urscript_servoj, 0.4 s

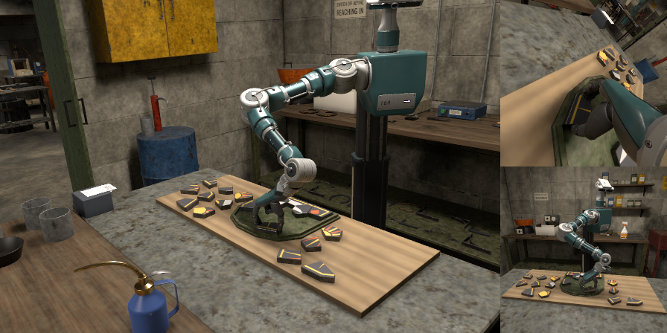R joints 54 72 -83 96 58 -97 152, 380 -472 43, -1 1 -100, -54 -84 0, 57, tips 15 11 124, 23 84 126, 6 81 125, -10 42 56, -22 42 51. Torso joints 773. Base. Camera 1536 -539 636, -95 2 -32, 4 100 -6
servoj([0.9464, 1.2652, -1.4523, 1.6821, 1.0088, -1.6965, 2.6597])
rq_move(105)
set_thumb([0.015, 0.011, 0.124])
set_index([0.023, 0.084, 0.126])
set_middle([0.006, 0.081, 0.125])
set_ring([-0.010, 0.042, 0.056])
set_little([-0.022, 0.042, 0.051])
set_torso([0.773])
set_base([0.000, 0.000, 0.0000])

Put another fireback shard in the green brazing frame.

servoj([0.9481, 1.2669, -1.4508, 1.6831, 1.0092, -1.6984, 2.6571])
rq_move(86)
set_thumb([0.015, 0.008, 0.124])
set_index([0.023, 0.088, 0.126])
set_middle([0.006, 0.086, 0.126])
set_ring([-0.010, 0.043, 0.056])
set_little([-0.021, 0.042, 0.051])
set_base([0.000, 0.000, 0.0002])
